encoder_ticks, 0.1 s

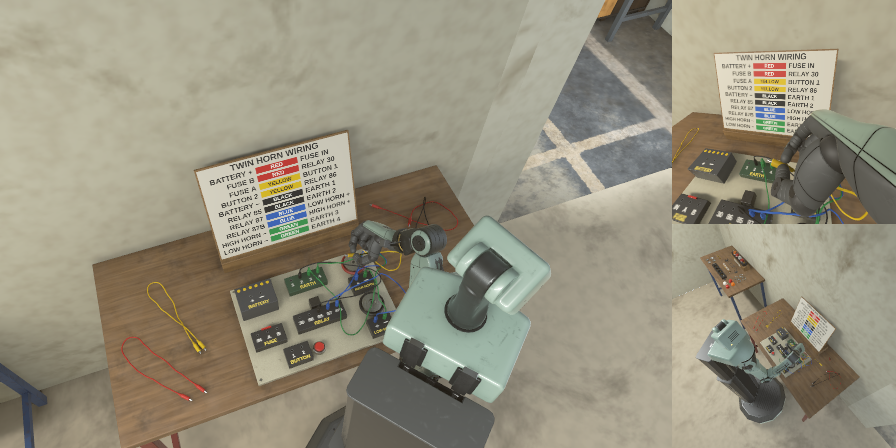R joints -30 5 139 40 -109 23, 309 334 250, -48 36 -80, 69 72 -9, 0, tips 23 42 129, 25 65 131, 8 54 76, -13 51 67. Torso joints 690. Base. Camera -411 11 1574, 49 26 -83, 51 -86 3
1710,2101,3627,2506,807,2309,0,23,42,129,25,65,131,8,54,76,-13,51,67,690,0,0,2048

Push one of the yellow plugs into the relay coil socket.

1599,2078,3653,2348,798,2260,0,25,53,124,27,55,125,8,54,76,-14,51,67,690,0,0,2048
